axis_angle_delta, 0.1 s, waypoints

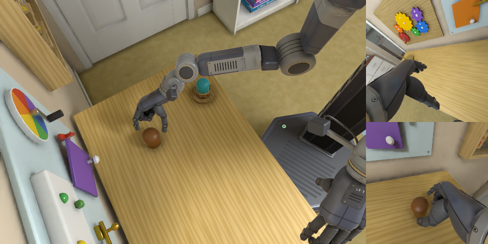R 465 -526 66, 47 28 -84, 51 -86 0, 49, tips 15 3 124, 15 91 125, 6 43 74, -10 40 66, -21 39 59. L 463 -47 289, 3 -7 -100, -97 -25 -1, 96, tips 15 12 123, 21 -106 124, 4 -106 125, -13 -107 122, -28 -104 102. Camera 659 -184 898, -30 -29 -91, -60 80 -6

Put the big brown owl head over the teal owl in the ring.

right position: 1.1 0.7 -1.6; rotation: -0.03 1.00 -0.07 0.6; gripper: 4.3; thumb: 0.0 0.5 0.0; index: 0.0 -0.5 0.0; middle: 0.0 0.0 -0.1; ring: 0.0 0.0 0.0; little: 0.0 0.0 0.0
left position: 0.0 0.0 0.0; rotation: -0.68 -0.73 -0.02 0.1
